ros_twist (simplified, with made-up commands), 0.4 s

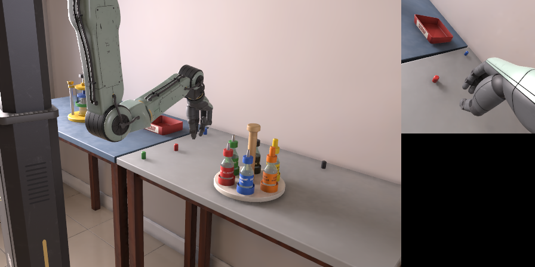R 511 179 99, -1 -1 -100, 82 57 -1, 24, tips 19 35 148, 31 78 150, 8 77 150, -13 49 80. Base. Camera -277 -937 561, 56 77 -32, 82 -58 4

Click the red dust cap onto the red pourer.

twist: {linear: {x: -0.061, y: 0.201, z: -0.092}, angular: {x: -0.01, y: -0.01, z: -0.02}}
gripper: {position: 0.023}
thumb: {thumb_x: 0.000, thumb_y: 0.000, thumb_z: 0.000}
index: {index_x: 0.000, index_y: 0.000, index_z: 0.000}
middle: {middle_x: 0.000, middle_y: 0.000, middle_z: 0.000}
ring: {ring_x: 0.000, ring_y: 0.000, ring_z: 0.000}
cmd_vel: {linear: {x: 0.000, y: 0.000}, angular: {z: 0.000}}
